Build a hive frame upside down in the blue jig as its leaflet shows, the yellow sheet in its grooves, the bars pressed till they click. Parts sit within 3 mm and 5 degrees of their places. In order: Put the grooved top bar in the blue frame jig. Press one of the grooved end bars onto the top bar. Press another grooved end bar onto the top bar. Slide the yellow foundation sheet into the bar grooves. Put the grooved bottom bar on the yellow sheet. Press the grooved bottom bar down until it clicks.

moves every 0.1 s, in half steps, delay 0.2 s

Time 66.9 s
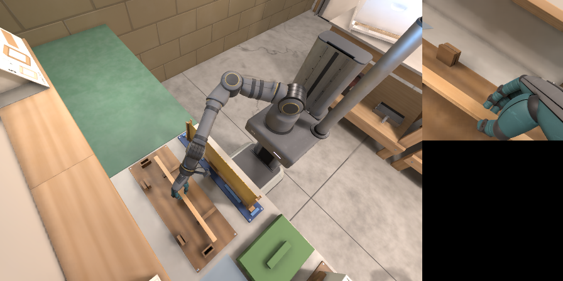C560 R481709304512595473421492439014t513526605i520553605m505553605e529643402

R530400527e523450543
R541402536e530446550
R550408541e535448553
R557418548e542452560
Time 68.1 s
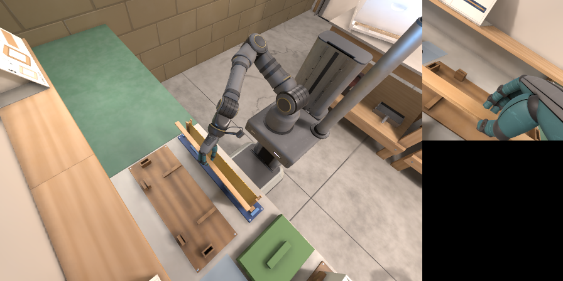C560 R511673329511596473421492439014t512526605i520553605m505553605e555624433

R523502520e524506518
R511500509e511504509
Re502504504
hold
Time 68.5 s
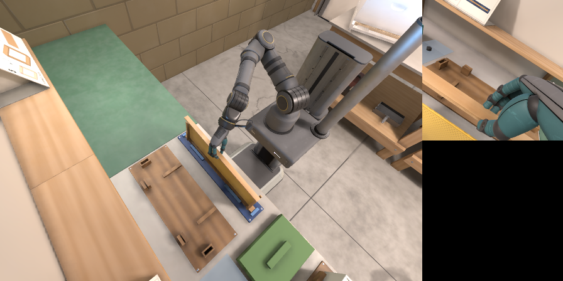C560 R518673334512595473421492439014t512526605i520553605m505553605e560624438

hold
hold
R500502500
R502506501501500498500
R502512504502498497500
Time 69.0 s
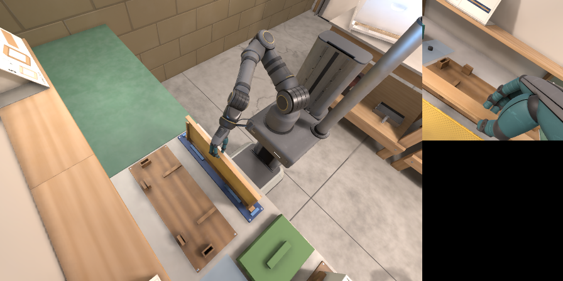C560 R518673334512595473421492439014t512526605i520553605m505553605e560625438

R506516506500498496500
R506522506500498496500
R506526506500498496500
R502526501
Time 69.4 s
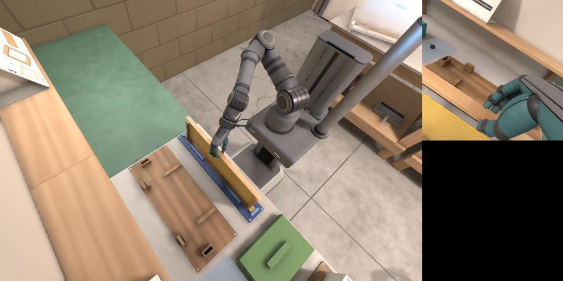C560 R519676335514595473422494438014t512526605i520553605m505553605e560626439

R500522500
R498516499
R498512499
hold
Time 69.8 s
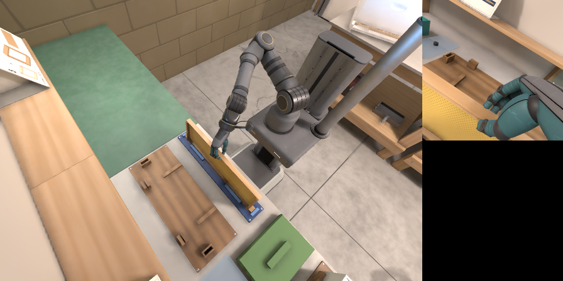C560 R520680336516595474422496437014t512526605i520553605m505553605e560626439

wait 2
Rt502512496i499494498m500493497
Rt501504499i500498499m500498499
Rt500499500i500501500m500501500
R500500500t500499500i500502500m500502500
Rt500499500i500502500m500502500
